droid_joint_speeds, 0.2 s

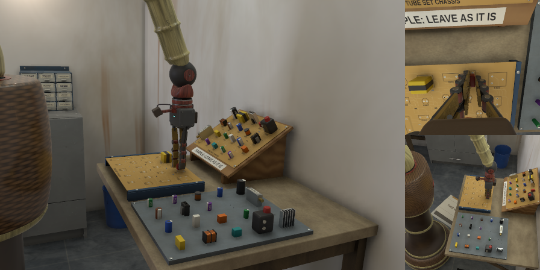R joints 11 36 42 79 0 22 7, 582 -106 50, 0 0 -100, -31 -95 0, 11. Torso joints 413. Camera -152 -984 412, 67 71 -23, 73 -68 4

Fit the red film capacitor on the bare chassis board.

[-0.01, 0.01, 0.01, 0.00, 0.00, -0.01, 0.01, 1.00, 0.000]
